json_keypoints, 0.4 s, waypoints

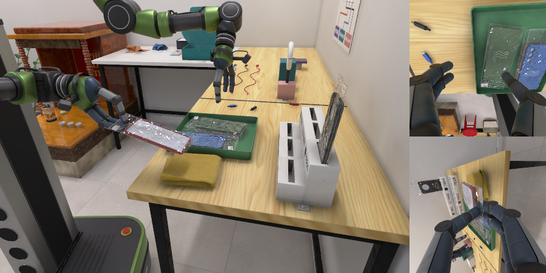R 338 -122 931, 78 -20 -60, -58 14 -80, 0, tips 0 -3 142, 12 8 146, -12 7 146. L 599 125 913, 0 0 -100, -36 -93 0, 87, tips 0 53 145, 12 -52 147, -12 -52 147. Base. Camera 568 -723 1203, -4 88 -47, 100 2 -4
{"right": {"points": [244.4, -98.4, 1003.0, 343.4, -123.3, 939.2, 331.8, -120.4, 923.2], "thumb": [0.0, -3.3, 142.3], "index": [11.5, 7.5, 146.4], "middle": [-11.5, 6.9, 146.5]}, "left": {"points": [599.2, 125.4, 1033.2, 579.9, 75.3, 913.1, 618.2, 175.6, 913.2], "thumb": [0.0, 52.6, 145.3], "index": [11.5, -51.8, 146.9], "middle": [-11.5, -51.8, 146.9]}, "base": [0.0, 0.0, 0.000]}

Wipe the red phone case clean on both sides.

{"right": {"points": [249.5, -103.7, 1025.8, 349.0, -128.9, 962.9, 337.5, -126.1, 946.8], "thumb": [0.0, 20.0, 127.5], "index": [11.5, -14.8, 134.1], "middle": [-11.5, -16.2, 133.6]}, "left": {"points": [599.0, 125.9, 1032.9, 579.7, 75.7, 912.9, 618.0, 176.1, 912.9], "thumb": [0.0, 52.9, 145.3], "index": [11.5, -51.2, 146.9], "middle": [-11.5, -51.2, 146.9]}, "base": [-0.3, 0.0, 0.000]}
